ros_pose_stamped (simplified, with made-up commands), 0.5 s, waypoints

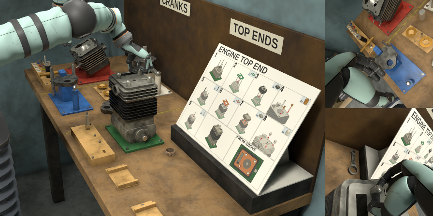R 615 -37 992, 0 1 -100, 77 -64 -1, 3, tips 14 27 90, 16 49 91, 5 36 54. L 454 230 1047, -1 -42 -91, 0 -91 42, 32, tips 13 -16 105, 20 -61 105, 5 -62 105. Base. Camera 96 -1165 1477, 42 79 -44, 89 -46 2
right_pose: {position: {x: 0.6149, y: -0.0368, z: 0.9917}, orientation: {x: -0.905, y: -0.426, z: 0.001, w: 0.004}}
right_gripper: {position: 0.0035}
right_thumb: {thumb_x: 0.0137, thumb_y: 0.0266, thumb_z: 0.0899}
right_index: {index_x: 0.0156, index_y: 0.0489, index_z: 0.0912}
right_middle: {middle_x: 0.0055, middle_y: 0.0364, middle_z: 0.0542}
left_pose: {position: {x: 0.4544, y: 0.2303, z: 1.0471}, orientation: {x: 0.976, y: -0.002, z: -0.005, w: 0.215}}
left_gripper: {position: 0.0325}
left_thumb: {thumb_x: 0.0128, thumb_y: -0.0164, thumb_z: 0.1049}
left_index: {index_x: 0.0203, index_y: -0.0612, index_z: 0.1054}
left_middle: {middle_x: 0.0051, middle_y: -0.0618, middle_z: 0.1053}
base: {forward: 0.0000, left: 0.0000, turn_left: 0.000}

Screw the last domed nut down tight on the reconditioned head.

right_pose: {position: {x: 0.6150, y: -0.0353, z: 0.9932}, orientation: {x: -0.985, y: -0.173, z: 0.002, w: -0.004}}
right_gripper: {position: 0.0000}
right_thumb: {thumb_x: 0.0155, thumb_y: 0.0350, thumb_z: 0.0865}
right_index: {index_x: 0.0166, index_y: 0.0405, index_z: 0.0864}
right_middle: {middle_x: 0.0055, middle_y: 0.0369, middle_z: 0.0537}
left_pose: {position: {x: 0.4554, y: 0.2306, z: 1.0467}, orientation: {x: 0.976, y: -0.002, z: -0.005, w: 0.216}}
left_gripper: {position: 0.0326}
left_thumb: {thumb_x: 0.0124, thumb_y: -0.0161, thumb_z: 0.1049}
left_index: {index_x: 0.0205, index_y: -0.0614, index_z: 0.1058}
left_middle: {middle_x: 0.0050, middle_y: -0.0621, middle_z: 0.1052}
base: {forward: 0.0001, left: 0.0001, turn_left: 0.000}
